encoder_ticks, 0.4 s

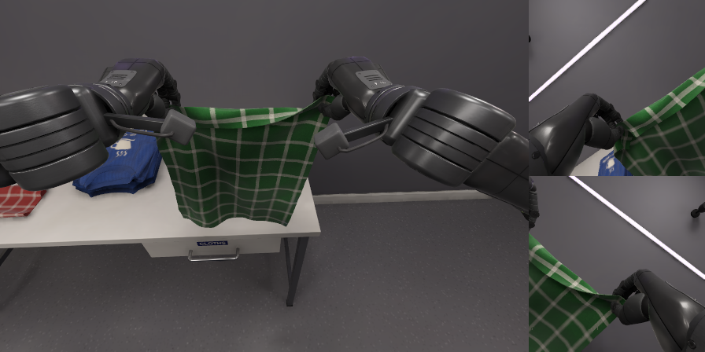R joints 72 47 -50 140 28 -86 62, 450 -124 1276, 66 14 -74, 72 16 67, 0, tips 15 44 122, 21 55 125, 4 55 124, -13 51 122, -28 53 109. L joints 95 50 -72 139 35 -88 77, 450 133 1277, 61 -6 -79, -78 8 -62, 0, tips 16 -44 122, 21 -56 125, 4 -54 124, -13 -51 121, -28 -54 109. Torso joints 390. Base. Head -3 45. Camera 74 -4 1485, 71 -4 -71, -5 -100 0
2872,2578,1483,3641,2362,1066,2750,0,15,44,122,21,55,125,4,55,124,-13,51,122,-28,53,109,3132,2620,1232,3624,2442,1043,2928,0,16,-44,122,21,-56,125,4,-54,124,-13,-51,121,-28,-54,109,390,0,0,2048,2015,2557

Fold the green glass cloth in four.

2842,2580,1467,3643,2320,1072,2760,0,16,54,118,20,47,122,4,53,123,-13,51,122,-28,53,109,3090,2624,1208,3629,2384,1060,2940,0,16,-51,119,21,-49,122,4,-53,123,-13,-51,121,-28,-54,109,390,0,0,2048,2015,2557
